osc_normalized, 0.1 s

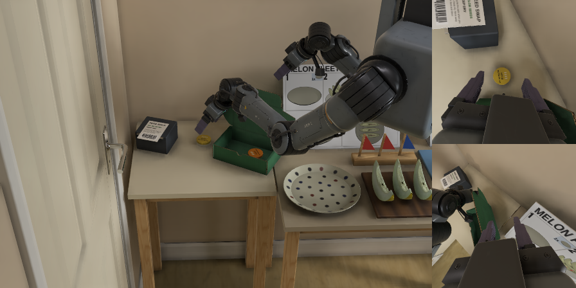R 493 -143 288, 59 0 -81, 0 -100 0, 42. L 688 27 91, 50 1 -86, 3 -100 0, 84. Base. Camera -411 1426 1289, 49 -65 -59, -80 -60 0

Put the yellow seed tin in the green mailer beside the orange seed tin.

[0.000, 0.000, 0.000, 0.000, 0.000, 0.000, 0.10, 0.023, 0.001, -0.086, 0.000, 0.000, 0.000, -0.80, 0.000, 0.000, 0.000]
